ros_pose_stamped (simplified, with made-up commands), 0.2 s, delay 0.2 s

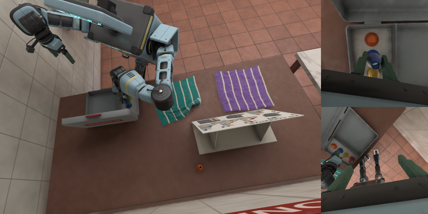R 402 -158 1178, 0 0 -100, 0 -100 0, 110. L 392 119 878, 32 11 -94, 33 -95 0, 33. Base. Camera 681 638 1816, -33 -29 -90, -46 88 -11
right_pose: {position: {x: 0.4022, y: -0.1582, z: 1.1778}, orientation: {x: -1.000, y: 0.000, z: 0.000, w: 0.000}}
right_gripper: {position: 0.1100}
left_pose: {position: {x: 0.3918, y: 0.1194, z: 0.8776}, orientation: {x: -0.971, y: -0.163, z: -0.171, w: 0.028}}
left_gripper: {position: 0.0328}
base: {forward: 0.0000, left: 0.0000, turn_left: 0.000}

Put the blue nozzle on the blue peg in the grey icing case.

right_pose: {position: {x: 0.4021, y: -0.1583, z: 1.1779}, orientation: {x: -1.000, y: 0.000, z: 0.000, w: 0.000}}
left_pose: {position: {x: 0.3922, y: 0.1190, z: 0.8444}, orientation: {x: -0.971, y: -0.163, z: -0.172, w: 0.027}}
left_gripper: {position: 0.0297}
